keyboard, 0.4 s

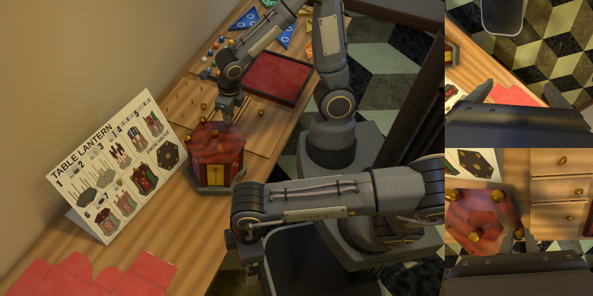R 19 973 883, 0 100 0, 40 0 92, 23. L 49 864 368, 0 100 0, 20 0 -98, 110. Base. Camera 1987, 0 79 61, 100 0 0

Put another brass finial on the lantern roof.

R> f8 w1 q20 x23
